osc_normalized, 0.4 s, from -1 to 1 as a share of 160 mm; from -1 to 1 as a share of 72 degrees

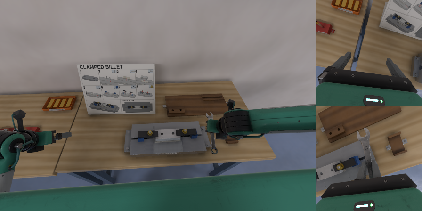R 399 -277 983, 35 -4 -94, -20 -98 -3, 17. L 409 430 1004, 51 3 -86, 6 -100 0, 110. Base. Head -4 52. Camera 128 -5 1544, 61 -4 -79, -7 -100 0

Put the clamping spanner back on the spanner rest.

[0.106, -0.606, -0.334, -0.002, -0.001, 0.088, 0.99, 0.000, -0.003, 0.001, 0.000, 0.000, 0.000, -1.00, 0.000, 0.000, 0.000, 0.000, 0.000]
